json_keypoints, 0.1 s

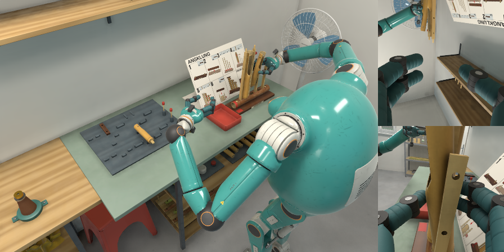R 480 -264 207, 5 100 0, 98 -5 18, 28, tips 0 -24 145, 12 21 146, -12 21 146. L 376 210 293, 38 -93 -1, 93 38 0, 44, tips 0 31 145, 12 -30 147, -12 -30 147. Base. Camera -299 833 961, 59 -47 -66, -64 -77 -2
{"right": {"points": [473.9, -383.7, 206.9, 456.9, -262.6, 203.0, 503.9, -265.2, 211.6], "thumb": [0.0, -24.0, 144.9], "index": [11.5, 20.9, 146.4], "middle": [-11.5, 21.1, 146.1]}, "left": {"points": [330.9, 320.9, 294.5, 405.7, 221.8, 293.4, 346.8, 197.8, 293.4], "thumb": [0.0, 30.8, 145.2], "index": [11.5, -29.7, 146.8], "middle": [-11.5, -30.3, 146.9]}, "base": [0.0, 0.0, 0.000]}

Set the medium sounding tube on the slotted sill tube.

{"right": {"points": [474.6, -384.1, 194.7, 466.4, -263.2, 193.6, 499.0, -265.5, 198.7], "thumb": [0.0, -8.3, 139.6], "index": [11.5, 9.2, 142.6], "middle": [-11.5, 9.4, 142.2]}, "left": {"points": [330.9, 320.9, 294.6, 405.9, 221.9, 293.4, 346.7, 197.7, 293.4], "thumb": [0.0, 30.9, 145.1], "index": [11.5, -30.4, 146.7], "middle": [-11.5, -30.3, 146.8]}, "base": [0.1, 0.1, 0.000]}
